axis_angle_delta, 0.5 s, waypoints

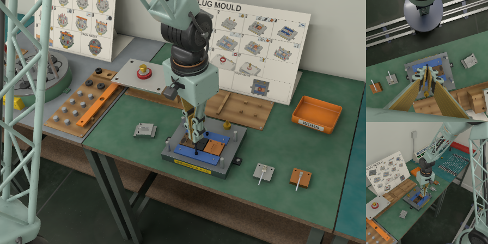R 559 -121 905, -1 1 -100, 41 91 0, 3. Base. Camera -55 -458 1672, 60 36 -72, 44 -90 -9

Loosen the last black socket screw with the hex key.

position: 0.0 0.4 -0.1; rotation: 0.00 -0.01 1.00 48.2; gripper: 0.0
base: 0.0 0.0 0.0
